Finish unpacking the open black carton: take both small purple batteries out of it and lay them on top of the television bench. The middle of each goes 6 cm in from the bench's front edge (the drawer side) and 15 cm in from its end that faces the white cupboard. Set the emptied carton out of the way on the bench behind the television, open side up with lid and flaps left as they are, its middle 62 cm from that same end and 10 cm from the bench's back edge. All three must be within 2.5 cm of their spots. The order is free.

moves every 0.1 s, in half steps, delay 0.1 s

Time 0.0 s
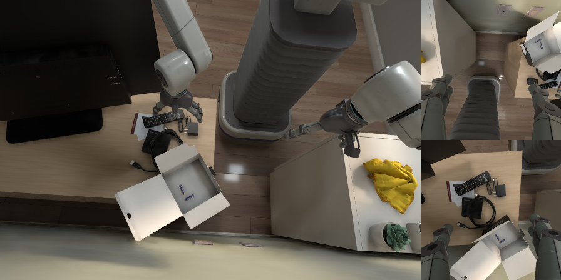C571 R491673330500600500600500495126t500425646i512574647m488574647e465558405 L583632298500600500400500506126t500575645i512426647m488426647e670576335

R503496503 L503498503
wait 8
L504494504
R507492504500502500500t500506500i500494500m500494500 L508488514
R514486509499504501500t500512500i500489500m500489500 L517482528
R527478513499506501500t500511500i500489500m500489500 L526472547
R537472520500508500500t500509499i500490499m500490499 L533460565
R544470530500510500500t500507500i500489500m500489500 L540454575
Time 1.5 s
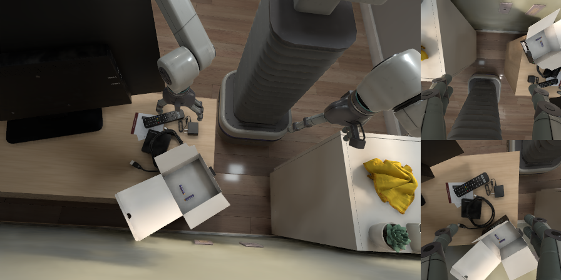C571 R495670332500600500600500491108t500437646i512562647m488562647e464558408 L587628306500600500400500506126t500575645i512426647m488426647e678574335

R549470539500514500500t500506500i500489500m500489500 L543452581
R548472546500514500500t500506500i500488500m500488500 L543450584
R543478550500514500500t500506500i500490500m500490500 L543450584
R536484548500512500500t500507500i500496500m500496500 L539452580
R529488544500510500500t500508500i500497500m500497500 L536458571
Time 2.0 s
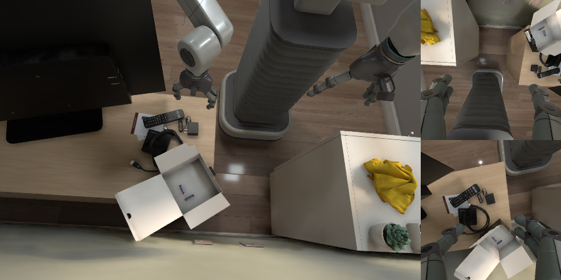C571 R506664343500600499598500479082t500446646i512546647m488546647e462561417 L598616327500600499400500506126t500575645i512426647m488426647e692570337

R520492534500508500500t500498500 L528470554
R513494524500506500500t500503500i500493500m500493500 L522478537
R507496513i500499500m500499500 L511488520
Rt500502500 L504494507
Rt500507500i500497500m500497500
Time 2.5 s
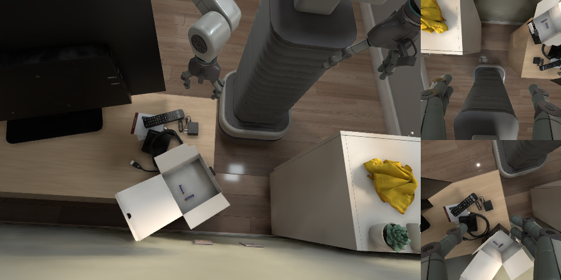C571 R510663349500600499596500474073t500452646i512542647m488542647e462559419 L603610337500600500400500505126t500575645i512426647m488426647e695568338

R500496503t500502500i500501500m500501500
Rt500503500i500498500m500498500
Rt500500499i500503500m500503500
hold
hold
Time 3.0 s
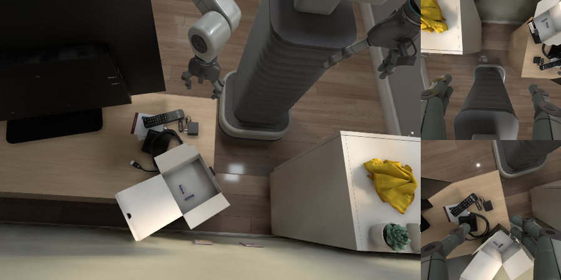C571 R510663349500600499597500474071t500455645i512543647m488543647e462558419 L603610337500600500400500506126t500575645i512426647m488426647e695568338

R503496503 L504496501
R504494504
hold
L503496503
hold
R500496503
L503498503
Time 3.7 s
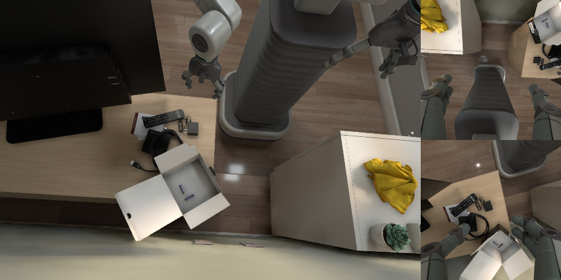C571 R510663349500600499597500474072t500455645i512544647m488544647e462558419 L603609337500600500400500506126t500575645i512426647m488426647e696568338

R501498501
R501500499e496520501
R499500496499502501500e493530507
R499502493497504500500e491536511
R497504491496504499500e494546511
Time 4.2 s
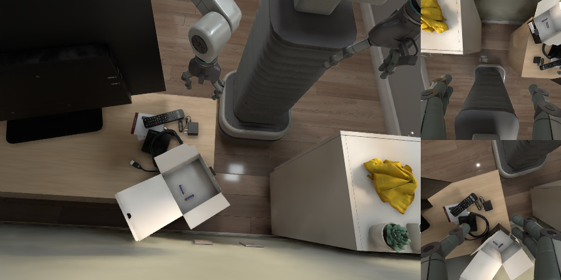C571 R510663348500600499596500473072t500455645i512544647m488544647e461563421 L603609337500600500400500506126t500575645i512426647m488426647e696568338

R496508490494506500500e494558514
R496512487494508500500e493568515
R497512486494508500500e497576514
R499514484494510500500e500584517
R500518486493510501500
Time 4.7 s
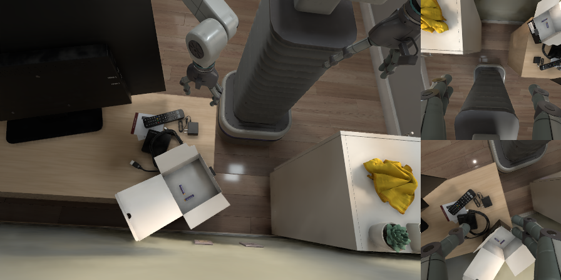C571 R509667344500600495594498467072t500455645i512544647m488544647e460580425 L603610337500600500400500506126t500575645i512426647m488426647e696568338

R500520486494512503500e510598521
R503522486496514501500e518606519
R507524487496514499500e527608516
R510526487497516500500e532606513
R514528489497516500500e541606510
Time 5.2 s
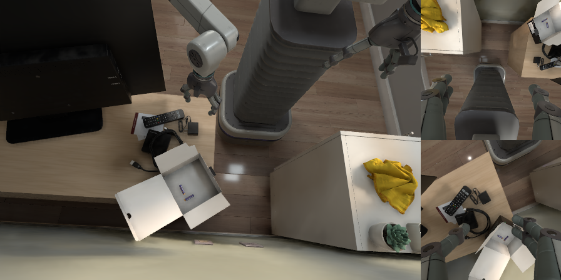C571 R509674339500600491590496456072t500455645i512544647m488544647e465606429 L603610337500600500400500506126t500575645i512426647m488426647e696568338

R520526489497516500500e548602506
R523528495499516501500e555598505
R527526496501518501500e561592499
R531524495503518500500e565586495
R535522496503516500500e569578493
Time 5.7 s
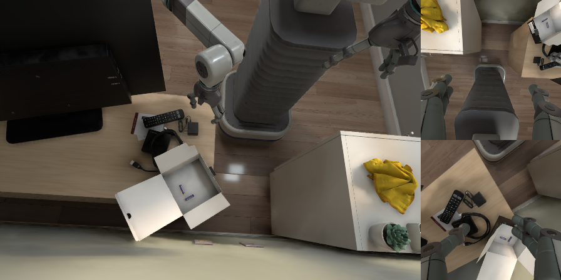C571 R515682337498600491581496442072t500455645i512544647m488544647e480631430 L603609337500600500400500506126t500575645i512426647m488426647e696568338

R538520499503514500500e569572493
R540516500504514499500e569564491
R541514502504514499500e568556489
R541510502504512499500e567546491
R540508503504510499500e562540489
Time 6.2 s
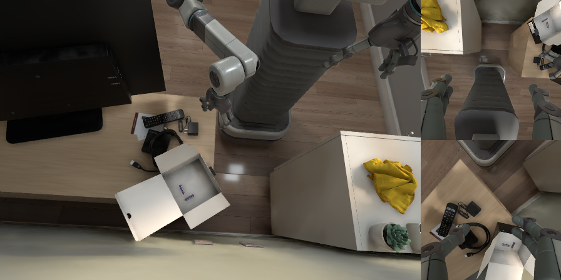C571 R525687336499600495573497431072t500455645i512544647m488544647e499647429 L603609337500600500400500506126t500575645i512426647m488426647e695568338

R537506503504510499500e555532488
R531504503504508499500e547526488
R527500502504506499500e540520489
R523500503504504499500e533514490
R517500503e524510493
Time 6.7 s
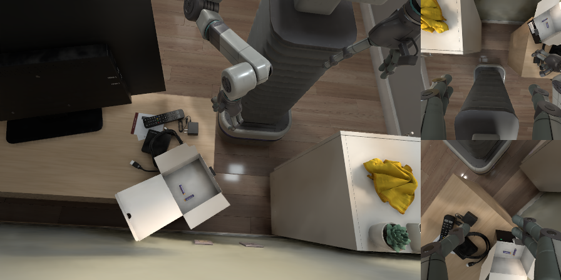C571 R533689336500600499567499426072t500455645i512544647m488544647e510654427 L603609337500600500400500506126t500575645i512426647m488426647e695568338

R508498503500502500500
hold
hold
hold
R501500501 L501500501
R501510501501500501500e490506493 L501510501e499518496
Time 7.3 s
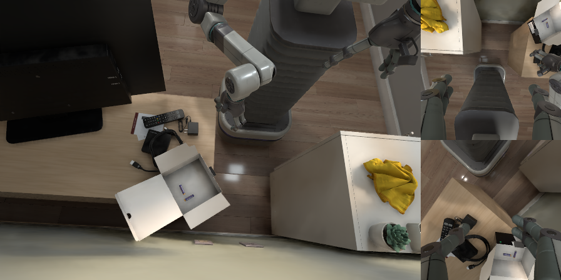C571 R535689337500600500567500425072t500455645i512544647m488544647e512655427 L603610337500600500400500506126t500575645i512426647m488426647e695568338

R500526503e480520491 L501526501e496542490
R500542503e476534493 L500544500e496562484
R500550500e477538494 L501550499e497568483
R503550500e477536494 L501550501e497566483
R503542503e479536493 L501544504500500500500e497560483
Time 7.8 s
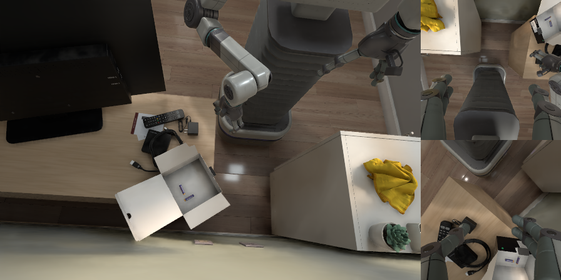C571 R535700337500600501567501425072t500455645i512544647m488544647e506662426 L603620337500600500400500505126t500575645i512426647m488426647e695583334

R501536504e480536491 L501538504e495556483
R500534500e479534490 L501532504e495554483
R501524499e478532486 L501524504e495548483
R500506500e478516488 L503508506e494530489
Re487504493
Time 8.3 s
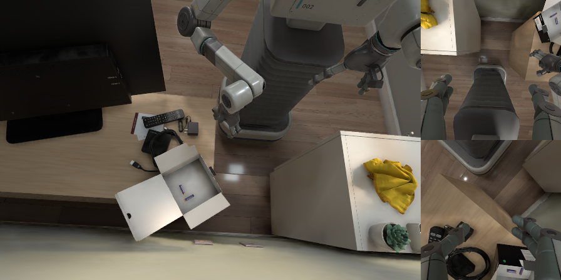C571 R535710337500600500567501425072t500455645i512544647m488544647e500670424 L603630337500600501400500505126t500575645i512426647m488426647e693596330

L501492504
hold
hold
R497498486500504500500
R491496467500508500500
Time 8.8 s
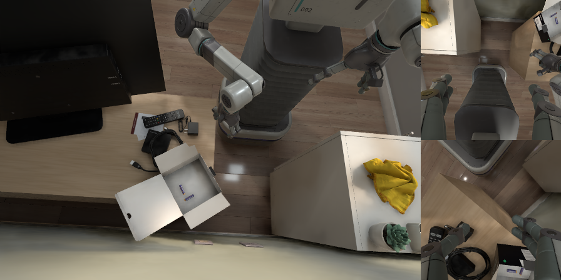C571 R535709337500600500566500425072t500455645i512544647m488544647e500670423 L603629338500600500400500506126t500575645i512426647m488426647e693596330

R480494445500512500500e494496448
R471492427500516500500e484486432
R464492412499520499500e495490421
R463496408499522499500
R460500408499522501500
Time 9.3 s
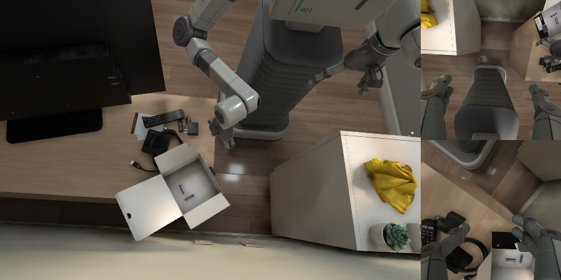C571 R527708318501600500555500417072t500455645i512544647m488544647e500669406 L603630337500600500400500505126t500575645i512426647m488426647e693596330

R456504409499522501500
R452516416499520501500
R445526417497518500500
R443532424497518500500
R442534426499518501500
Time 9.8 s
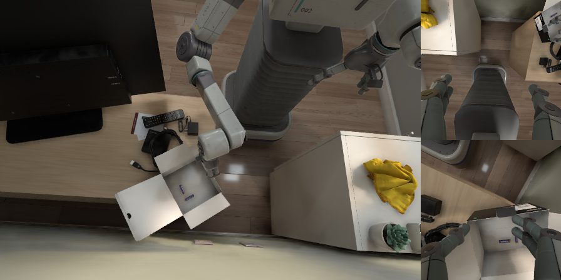C571 R514713294501600500538500408072t500455645i512544647m488544647e504665387 L603629337500600500400500505126t500575645i512426647m488426647e693596330

R440538427499516501500
R443542430499516501500
R450552440499514501500
R462558456497510500500
R478552477
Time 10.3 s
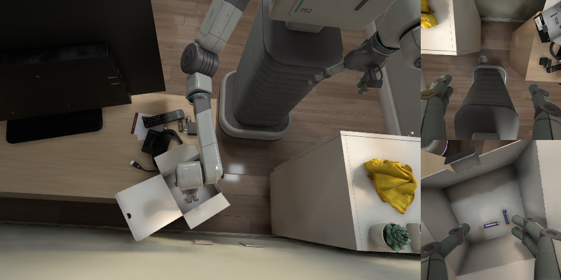C571 R499725276501600501524501403072t500455645i512544647m488544647e510657370 L603629337500600500400500505126t500575645i512426647m488426647e693596330

R492538491499502501500
R500518500
R501504501
hold
hold
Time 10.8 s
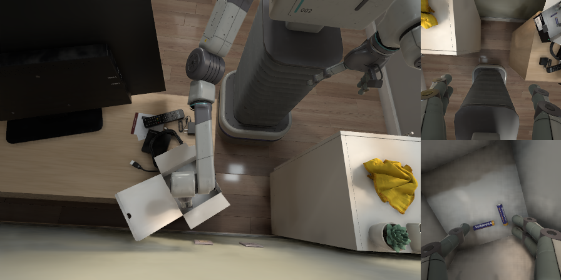C571 R497733273501600500523500403072t500455645i512544647m488544647e512656367 L603629338500600500400500505126t500575645i512426647m488426647e693596330

R503504503
R501512504
R501514504
R501512504
R507506510
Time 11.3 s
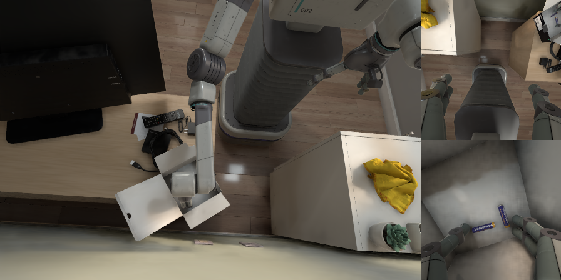C571 R497736273500600500523500403072t500455645i512544647m488544647e513656366 L603629337500600500400500505126t500575645i512426647m488426647e693596330

R510500516
R511500520
R512500521
R512500521i500499500m500499500
R511498520t500503496i500497497m500497497
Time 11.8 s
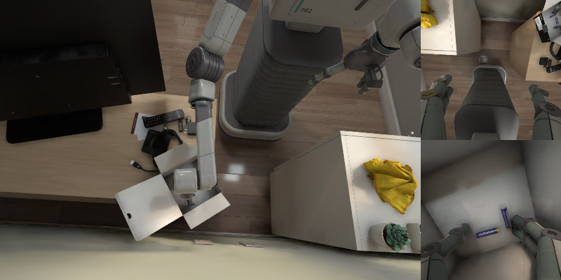C571 R499736277500600499523499403073t500455645i512545647m488545647e512659372 L603629338500600500400500505126t500575645i512426647m488426647e693596330

R508484514500500500500t500507491i500492490m500492490
R506472506499498499500t500511486i500488484m500488484
R506476497496490499500t500511488i500489487m500489487
R510492493492484497500t500508493i500490493m500490493
R511502492489480494500i500497498m500497498
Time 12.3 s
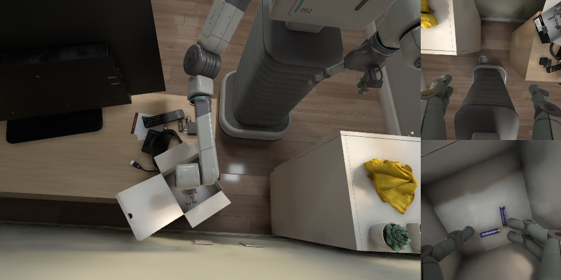C571 R501733278501600497527497404045t500468631i512530631m488531631e510661375 L603629338500600500400500505126t500575645i512426647m488426647e693596330

R510504490489480494500t500502499i500495500m500495500
R510504490487480496500t500503500i500497500
R513504490487480496500t500495505m500498500
R510502493489484497500t500503501m500499500
R507500493490488498500t500503499
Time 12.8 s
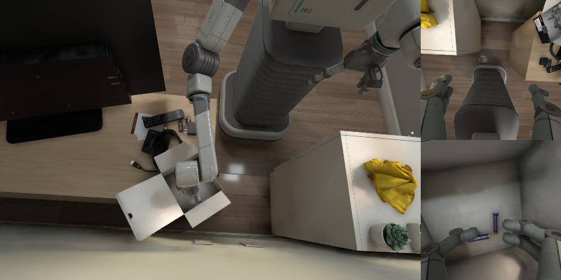C571 R504735274507599487544485411038t500470632i512525631m488525631e508662377 L603629337500600500400500505126t500575645i512426647m488426647e693596330

hold
hold
R501496501500500500500
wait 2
R503498500500504500500
R504504499500508500500t500502500i500497500m500497500
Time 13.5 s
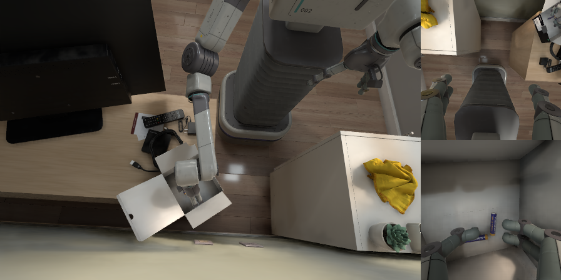C571 R504735274508598484547482414034t500474630i512525631m488525631e508662378 L603629337500600500400500505126t500575645i512426647m488426647e693596330

R504512499500508500500t500508500i500492500m500492500
R503518500t500511500i500488500m500488500
R501514501t500510500i500490500m500490500
R501506501i500495500m500495500
R501502501t500496499i500499499m500499499
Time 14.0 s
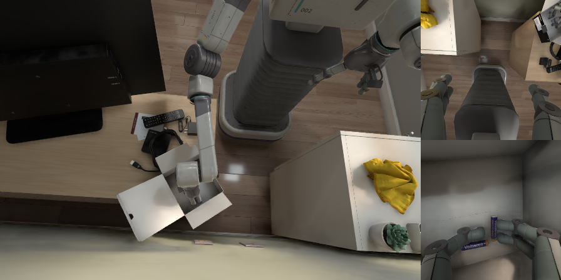C571 R505740273508598484543482412012t500485630i512514631m488514631e510662376 L603629337500600501400500505126t500575645i512426647m488426647e693596330

R503502503t500500498i500496498m500496498
R503504503t500504496i500493497m500493497
Rt500507497i500492497m500492497
R501502501t500507497m500494497
Rt500506498i500495498m500495498
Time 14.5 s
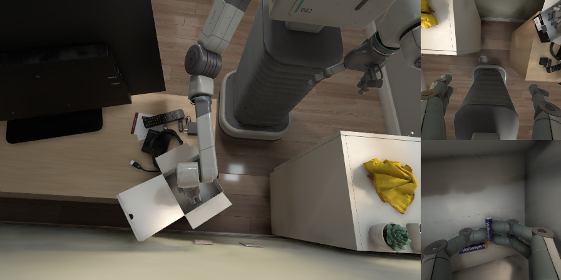C571 R505740273508598484543482412005t500486627i512508628m488508628e511662376 L603629338500600500400500505126t500575645i512426647m488426647e693596330

Rt500507497i500494498m500494498
hold
Rt500507497i500493498
Rt500508497m500494498
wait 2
R501484507t500506497i500495498m500495498
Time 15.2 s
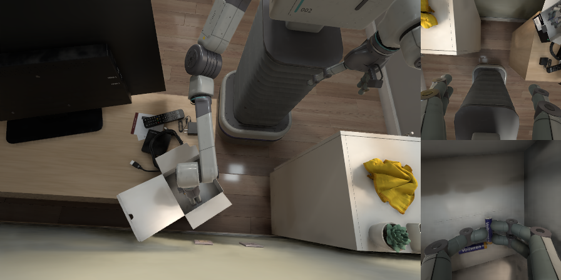C571 R505740273508598484543482412004t500487628i512508630m488508629e511662376 L603629338500600500400500505126t500575645i512426647m488426647e693596330

R501464513t500505497
R507434521t500505497i500496498m500496498
R516412534t500504497m500497498
R532412550t500504498i500497498m500497499
R546420564t500503498m500498499
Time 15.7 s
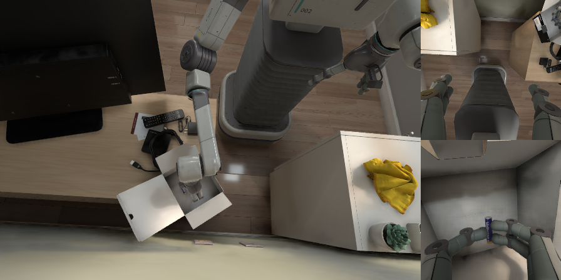C571 R507726278508598484543482412004t500487629i512508630m488508630e504665386 L603629337500600501400500505126t500575645i512426647m488426647e693596330

R553434574i500497499
R553440583
R544454591i500498499
R535466602
R520482609
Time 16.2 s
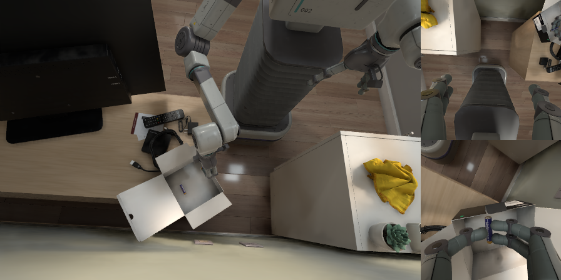C571 R519711300508598483543482412005t500486629i512508630m488508630e500669406 L603629337500600501400500505126t500575645i512426647m488426647e693596330

R506498612
R491514612
R482526607
R473532607
R469532606
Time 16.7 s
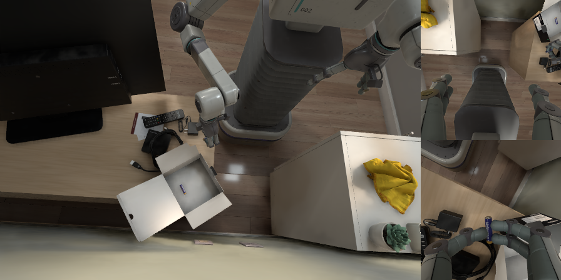C571 R518714329508598484543482412005t500486629i512508630m488508630e494665435 L603629338500600501400500505126t500575645i512426647m488426647e693596330

R465532601
R460534600
R455536600
R453536596
R451540593
